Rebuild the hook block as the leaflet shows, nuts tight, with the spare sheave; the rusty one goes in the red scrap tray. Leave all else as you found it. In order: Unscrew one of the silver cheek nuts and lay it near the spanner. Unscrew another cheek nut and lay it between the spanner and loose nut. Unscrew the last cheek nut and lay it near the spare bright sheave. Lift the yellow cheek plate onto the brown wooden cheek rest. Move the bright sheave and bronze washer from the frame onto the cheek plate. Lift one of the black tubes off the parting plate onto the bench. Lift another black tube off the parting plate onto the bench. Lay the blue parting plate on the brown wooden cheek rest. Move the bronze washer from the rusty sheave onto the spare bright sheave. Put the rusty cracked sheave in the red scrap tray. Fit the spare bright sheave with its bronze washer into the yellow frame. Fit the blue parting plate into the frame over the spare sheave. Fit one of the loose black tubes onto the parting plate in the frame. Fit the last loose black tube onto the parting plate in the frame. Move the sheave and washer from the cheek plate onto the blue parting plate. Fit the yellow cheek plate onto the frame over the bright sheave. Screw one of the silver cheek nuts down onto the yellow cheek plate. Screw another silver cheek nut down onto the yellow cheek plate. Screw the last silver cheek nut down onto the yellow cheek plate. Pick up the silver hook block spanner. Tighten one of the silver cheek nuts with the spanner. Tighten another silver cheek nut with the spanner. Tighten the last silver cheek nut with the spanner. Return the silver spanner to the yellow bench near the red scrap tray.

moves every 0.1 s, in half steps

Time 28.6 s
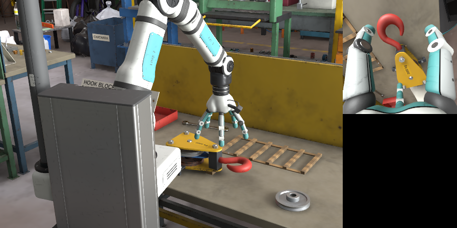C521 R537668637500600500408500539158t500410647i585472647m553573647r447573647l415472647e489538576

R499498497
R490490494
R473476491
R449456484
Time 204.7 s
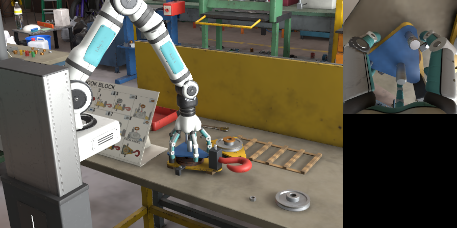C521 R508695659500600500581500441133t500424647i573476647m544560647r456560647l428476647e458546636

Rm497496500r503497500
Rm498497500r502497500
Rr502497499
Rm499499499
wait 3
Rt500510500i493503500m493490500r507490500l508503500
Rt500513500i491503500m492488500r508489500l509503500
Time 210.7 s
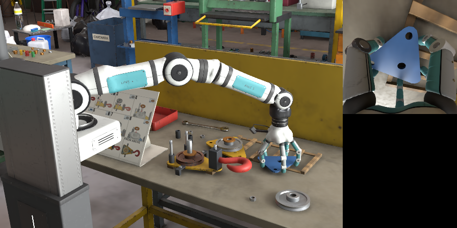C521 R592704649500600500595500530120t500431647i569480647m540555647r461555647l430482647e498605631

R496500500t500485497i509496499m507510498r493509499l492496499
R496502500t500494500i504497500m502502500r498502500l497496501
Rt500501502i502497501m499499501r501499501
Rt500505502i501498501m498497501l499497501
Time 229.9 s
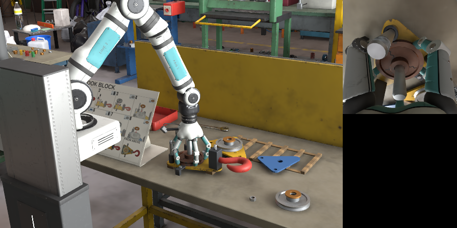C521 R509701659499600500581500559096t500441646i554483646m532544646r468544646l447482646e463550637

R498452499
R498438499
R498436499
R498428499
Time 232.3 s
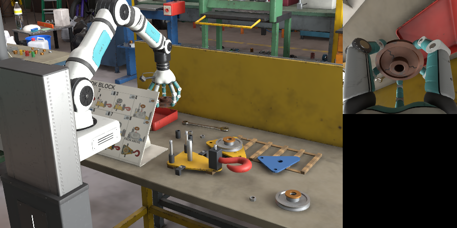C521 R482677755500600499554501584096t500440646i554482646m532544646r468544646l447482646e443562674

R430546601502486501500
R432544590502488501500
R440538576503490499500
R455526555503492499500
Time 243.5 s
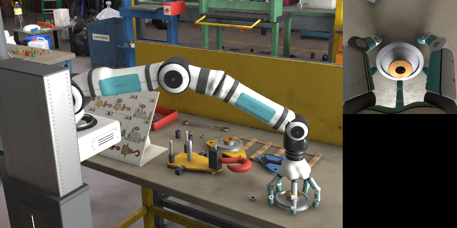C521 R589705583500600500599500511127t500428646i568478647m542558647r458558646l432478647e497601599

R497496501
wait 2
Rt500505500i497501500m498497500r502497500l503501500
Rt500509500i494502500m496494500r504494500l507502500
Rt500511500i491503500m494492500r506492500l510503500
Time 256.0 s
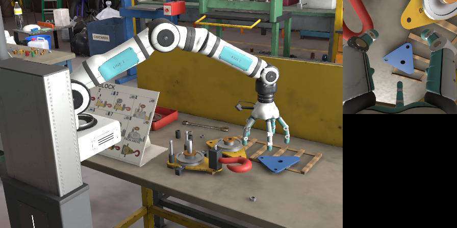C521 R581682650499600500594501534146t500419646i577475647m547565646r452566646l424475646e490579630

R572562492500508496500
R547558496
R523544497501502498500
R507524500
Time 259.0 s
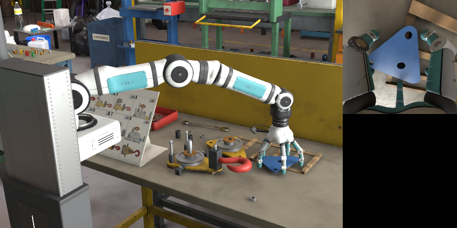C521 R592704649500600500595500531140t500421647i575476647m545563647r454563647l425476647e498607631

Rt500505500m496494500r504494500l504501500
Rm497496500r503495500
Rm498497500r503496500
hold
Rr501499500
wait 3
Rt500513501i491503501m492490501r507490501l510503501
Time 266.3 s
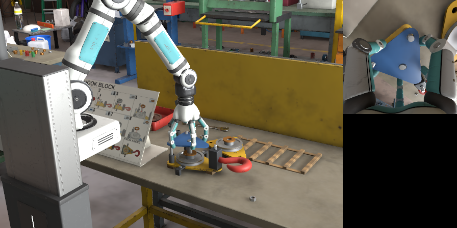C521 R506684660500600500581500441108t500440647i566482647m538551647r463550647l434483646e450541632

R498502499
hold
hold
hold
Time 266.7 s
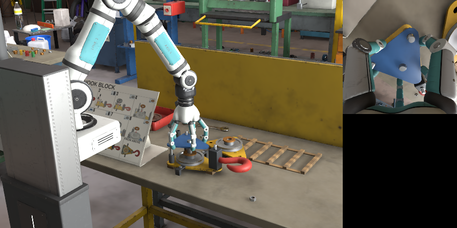C521 R506685660500600500581500441108t500440647i566482647m538551647r463550647l434483646e451541633

R498506499
R498518499
R498520499
R498516499
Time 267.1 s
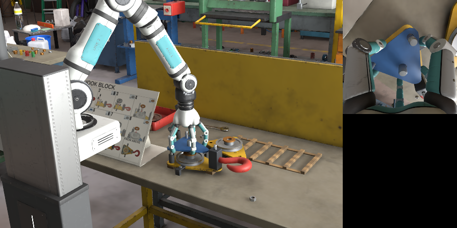C521 R506689660500600500581500441108t500440647i566482647m538551647r463550647l434483646e453543634

R498514499
R498516499
R498516499
R498512499
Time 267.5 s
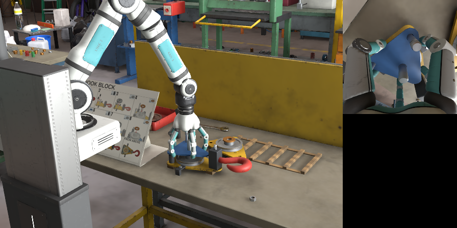C521 R506693660500600500581500441107t500440647i566483647m538551647r463550647l434483646e456545635

R498506499
hold
hold
Rt500488500i506498500m506508500r494508500l494498500
Rt500482499i508497500m508511499r492511499l492497500
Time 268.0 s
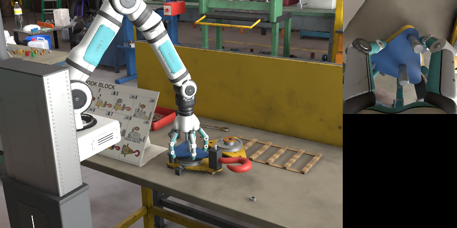C521 R506694660500600500581500441109t500439647i567483647m538551647r463551647l433483646e457546636

Rt500477496i509497499m509512498r491512498l491497499
R499500497t500485498i507497500r494508499l493497500
R499502497t500494500i505496500m500501500r499502500l496496500
Rt500501503m498498501r502498501l498496501
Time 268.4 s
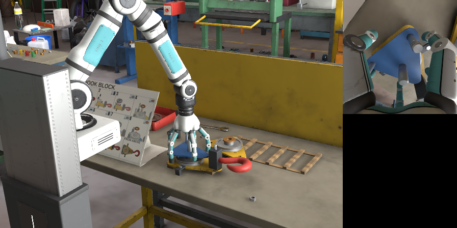C521 R506694660500600500581500441142t500418644i576479646m546562646r454562646l424480646e457546636

Rt500504502i501497500m497497501l498496501
Rt500504501l499498500
hold
Ri500499500l500499500
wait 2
Rt500496500m504507500r495506500
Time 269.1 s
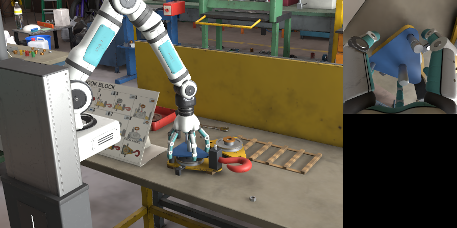C521 R506694660500600500581500441135t500422647i578475647m544560647r456560647l422475647e457546636

Rt500495500i503499500m506510500r493509500l497499500
Rt500490500i507498500m507510500l494498500
Rt500494501i507498500m505507500r495507500l493498500
Rm503504500r497505500
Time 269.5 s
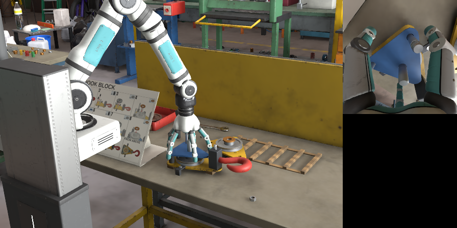C521 R506694660500600500581500441158t500412647i585473646m552572647r448571647l415472647e457546636

Rt500498500m502502500
Rt500498499
Rt500498499
hold
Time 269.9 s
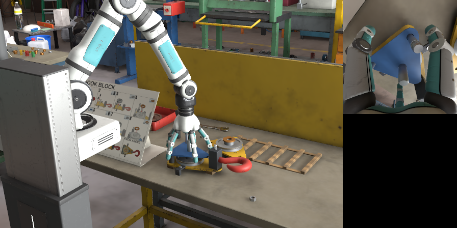C521 R506694660500600500581500441158t500411647i586472646m553573647r447573647l414472647e457546636

R498488499t500504500i496501500m498497500r502497500l504501500
R498468499t500508500i493502500m496494500r504494500l507502500
R498452499t500510500i491503500m494492500r506492500l509503500
R501444498t500510500i490503500m494492500r506492500l510503500
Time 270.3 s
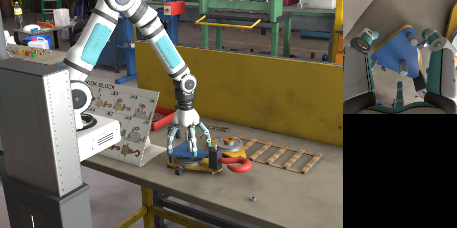C521 R506687660500600500581500441146t500420647i577475647m548566647r452566647l423475647e453543634

R501442498t500508500i490503500m494492500r506492500l510503500
R500440500t500506500i490503500m494491500r506492500l510503500
R499442502t500505500i489503500m494491500r506492500l510503500
R503446507500496500500t500505500i489503500m494491500r506492500l510503500
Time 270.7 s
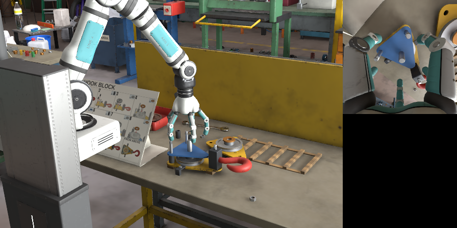C521 R506675661500600500581500441124t500428647i565479647m541555647r459556647l435479647e445538630

R513454524499490502500t500506500i489504500m493491500r506492500l510503500
R526464553499480502500t500507500i489504500m493491500r506491500l510504500
R532478582500470500500t500508500i489504500m493491500r506491500l511504500
R533490604500462500500t500509500i489504500m493491500r506491500l511504500
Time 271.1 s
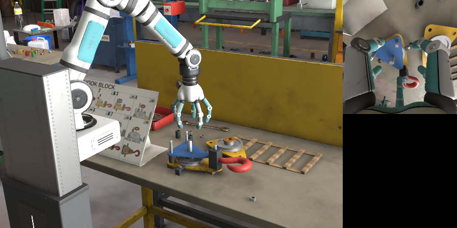C521 R512668674500600500590500456101t500437647i552483647m533545647r466546647l447483647e445539633

R523502614500456500500t500509500i489504500m493491500r507491500l511503500
R509512617500454500500t500508500i489504500m493491500r507491500l511503500
R489520615503454499500t500509500i488503500m493490500r507490500l511503500
R473526612503456499500t500510500i488503500m493490500r507490500l511504500
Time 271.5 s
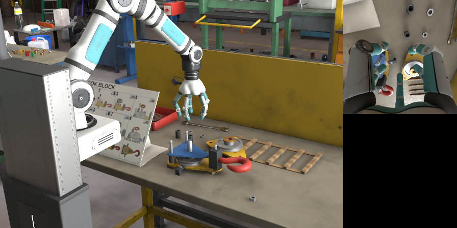C521 R513672700500600500599500489076t500448647i539487647m525534647r474535647l459487647e451546646

R458536605503456499500t500511500i488503500m493490500r507490500l512504500
R445548595502458501500t500511500i490504500m493490500r507490500l512504500
R443556580500464500500t500511500i495502500m496495500r504495500l506502500
R449562562501472498500t500511499i496502499m497496499r504495499l506502499
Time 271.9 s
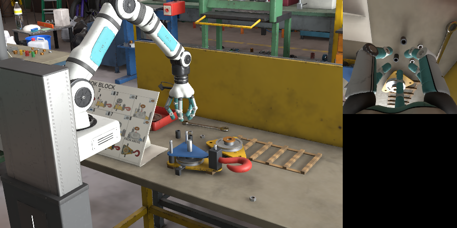C521 R502683719500600499598500517051t500462647i529491647m518525647r481526647l471490647e451553659

R461560542503482499500t500511499
R479550520502490501500t500502499i495502498m497495498r503495498l505502498
R492532505t500506498i488504495m492489495r508489495l513504495
Rt500501500i500500501m500500501r500499500l500500501
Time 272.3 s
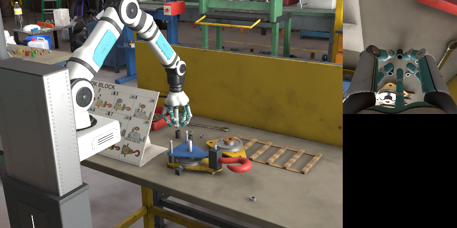C521 R498692724500600499597500524034t500469645i521493644m513518644r487518644l479493644e452559666

R499500497t500503501l497499502
Rt500502502
Rt500504499i495501497m497495497r503496498l505502497
Rt500501500i501499500m501501500r500501501l499500500
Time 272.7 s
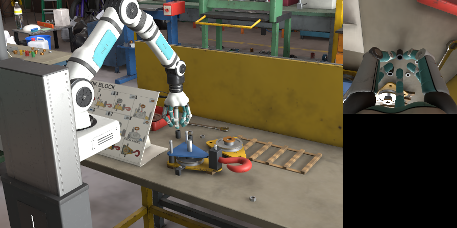C521 R497692724500600499597500524035t500473646i523493645m514520645r485520645l477493645e452559666

Rr499502501
hold
hold
R499516497
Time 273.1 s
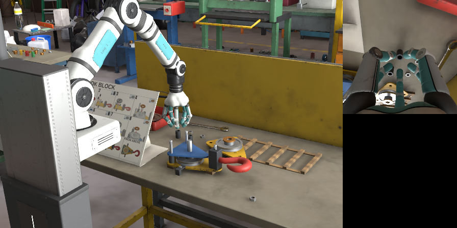C521 R498692724500600500597500524040t500472646i526491646m517522647r484522647l474492647e452559666

R502532497503500499500
R502540497
R501536498
R499530497
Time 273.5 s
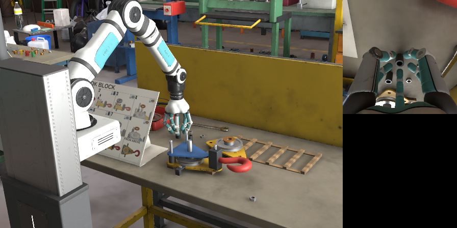C521 R498700724500600500597500524040t500472646i526491647m517522647r483523647l474492647e455563668

R499522497
R499510497
hold
hold
hold
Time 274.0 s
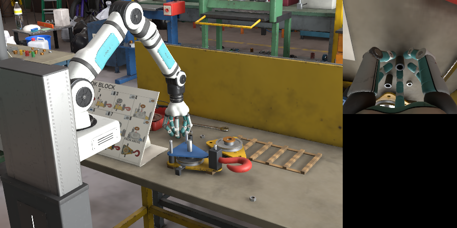C521 R498703724500600501597500524040t500472646i526491647m517522647r483523647l474492647e455565669

hold
Rt500503500i497501500m498497500r502497500l503501500
Rt500507500i494502500m496494500r504494500l507502500
Rt500510500i491503500m494492500r506492500l510503500
Rt500508500i492503500r505493500l505501500
Rt500505497i492503496m495493496r505493496l508502496
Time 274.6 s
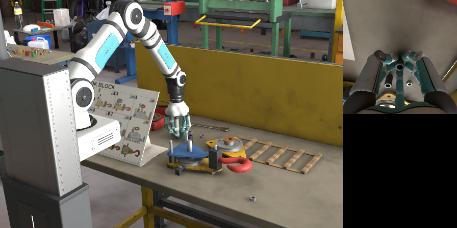C521 R498703724500600501597500524023t500481647i519494647m512516647r488516647l482494647e455565669

Rt500501500i499501500m499499500r501499500l502501500
Rt500499500l503501500
Rt500506498i491503496m494493496r506493496l508503496
Rt500513493i481506488m488484488r512483488l518506488
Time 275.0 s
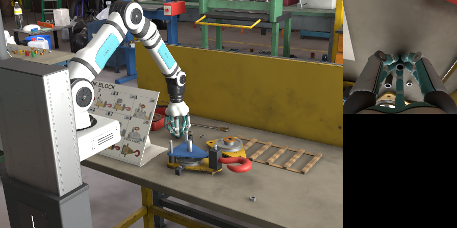C521 R498703724500600501597500524021t500482646i518494647m511515647r489515647l483495647e455565669

Rm488484488
Ri483506490m490486490r510486490l516505490
hold
hold
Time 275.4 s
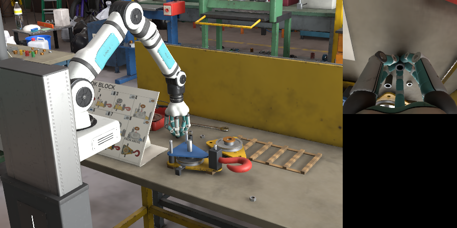C521 R498703724500600501597500524016t500484645i515495645m510513645r491512645l485495645e455565669

R501478498
R505456496
R522438478500498500500
R544430458500494500500t500512493i483506489m489485489r511486489
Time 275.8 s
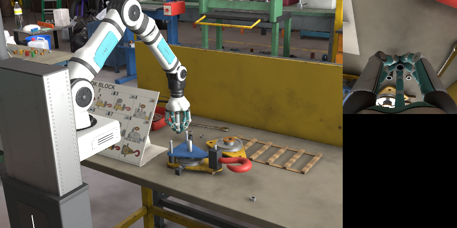C521 R499696722500600501597500524016t500484645i515495646m510513645r491512645l485495645e454560666

R566432437500492500500t500514492i480507487m488483487r512484487l519505487
R578438421499490502500t500515491i478508485m486481486r514482486l521506486
R578446405499486502500t500516490i477508484m486481484r514481484l522506484
R568452394500484500500r514481485l522506485
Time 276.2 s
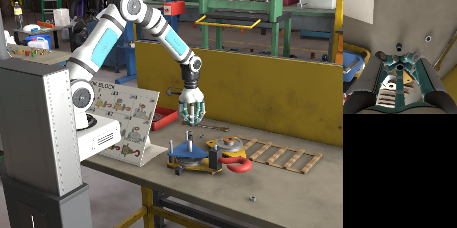C521 R513684709500600501595500531016t500484645i515495645m510513645r491512645l485495645e457554654

R545458382498482499500m486481485
R518462376498480499500
R482470378498480499500
R451476384498482499500
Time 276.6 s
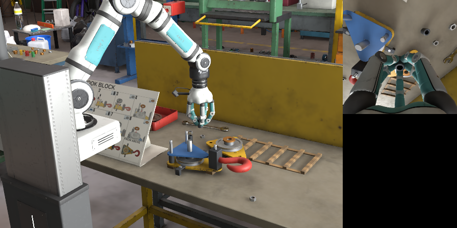C521 R519675681500600501589500545016t500484645i515495645m509513645r491512645l485495645e454545640

R422482397498482499500
R406488408500484500500
R403496425499488502500
R411502442497490501500
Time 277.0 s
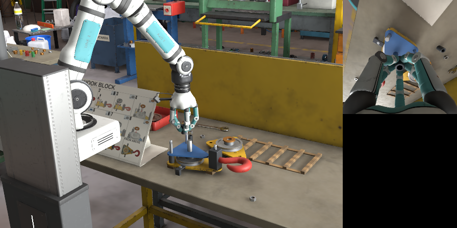C521 R501672661500600501583499555016t500484645i515495645m509513645r491512645l485495645e439535628

R432508462497492501500
R456510476
R479506488i477509484l522505485
hold
